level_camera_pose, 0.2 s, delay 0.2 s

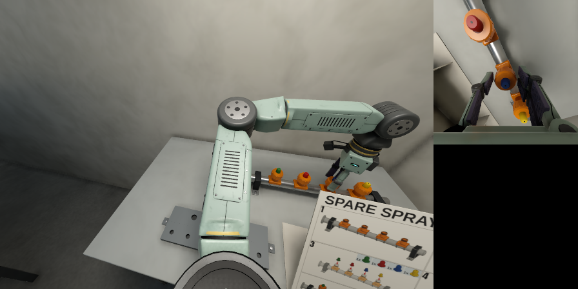R 410 425 303, 0 100 0, 61 0 79, 49. Base. Camera 534, 0 65 76, 100 0 0
R602606326500600500561500579049 B500500500

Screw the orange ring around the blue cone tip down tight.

R602606326500600500561500579033
